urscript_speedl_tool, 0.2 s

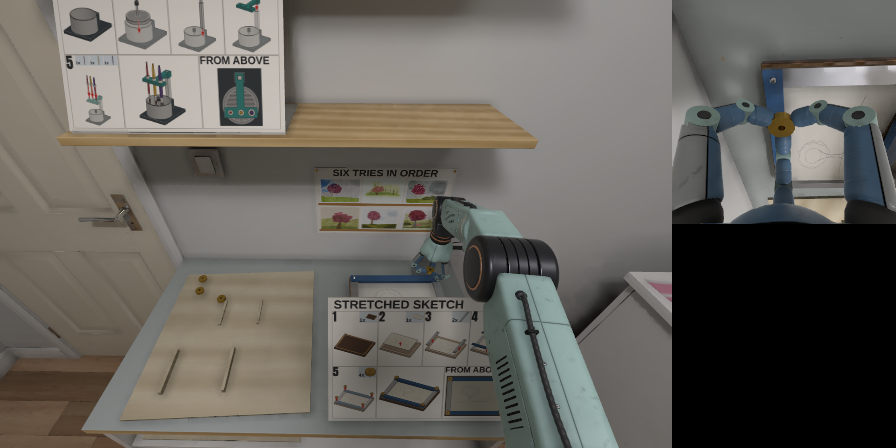R 301 697 615, 0 100 0, -53 0 -85, 20, tips 0 -21 131, 15 8 132, -15 7 132. Base. Camera 771, 0 63 78, 100 0 0

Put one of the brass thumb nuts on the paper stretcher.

speedl(in_tool([0.073, -0.089, 0.016, 0.02, 0.02, -0.36]), a=5)
rq_move(245)
set_thumb([0.000, 0.000, 0.000])
set_index([0.000, 0.000, 0.000])
set_middle([0.000, 0.000, 0.000])
set_base([0.000, 0.000, 0.00])
